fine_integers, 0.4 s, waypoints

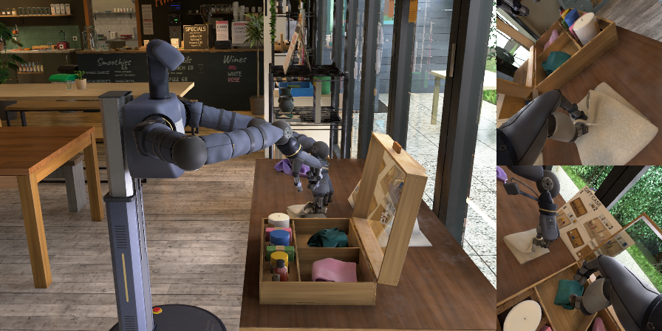R 562 -238 204, 0 0 -100, 86 50 1, 26, tips 15 26 124, 24 67 126, 6 67 125, -10 40 66, -22 39 60. L 618 -14 33, -1 12 -99, -4 99 12, 3, tips 15 -34 126, 24 -51 126, 8 -53 126, -10 -40 58, -21 -40 53. Base. Camera 472 -1739 743, -6 95 -30, 100 6 -2
56222,-23784,20400,15637,27235,88,2606,1517,2622,12418,2369,6709,12562,606,6746,12540,-1028,4037,6568,-2157,3869,5982,61807,-1444,3320,616,-31299,-1837,344,1520,-3366,12586,2357,-5144,12606,812,-5275,12565,-959,-4008,5845,-2129,-4015,5271,0,0,0

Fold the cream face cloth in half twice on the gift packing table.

56230,-23801,20406,15668,27233,62,2609,1514,2632,12419,2358,6727,12578,604,6740,12543,-1032,4041,6564,-2130,3866,5994,61377,-1757,5719,114,-31163,-3335,0,1714,-6106,11527,2041,-3873,12114,511,-4168,12059,-1055,-4157,5652,-2139,-4139,5107,2,0,-5
